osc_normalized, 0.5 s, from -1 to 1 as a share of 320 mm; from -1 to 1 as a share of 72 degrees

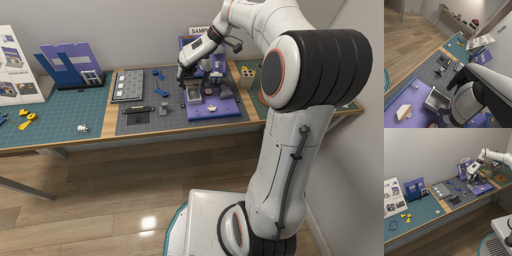R 567 205 88, 0 -1 -100, -24 97 -1, 37, tips 21 26 176, 21 107 178, 9 62 105, -14 57 94, -30 55 85. Base. Camera 13 163 581, 56 5 -83, 9 -100 0

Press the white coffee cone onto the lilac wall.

[-0.143, 0.273, 0.047, -0.004, -0.006, -0.023, 0.57, 0.002, 0.020, -0.001, 0.002, -0.017, -0.001, 0.000, 0.000, -0.003, 0.000, 0.000, 0.000, 0.001, 0.002, -0.004, 0.000, 0.000, 0.000]
